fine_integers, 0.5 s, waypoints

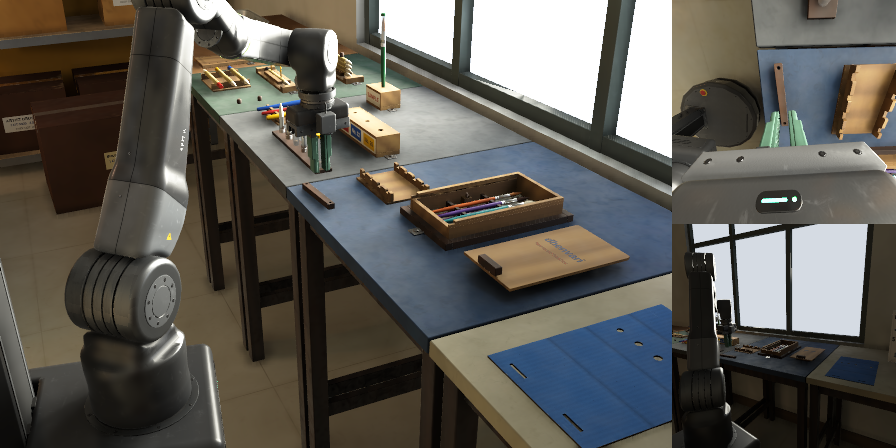R 421 408 76, 1 0 -100, 97 24 1, 13. Base. Camera 158 -925 617, 19 88 -44, 97 -22 -2
42073,40819,7601,19329,24662,147,1251,0,0,0

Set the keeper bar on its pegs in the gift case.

41831,40905,6787,19154,24884,16,1251,4,16,1
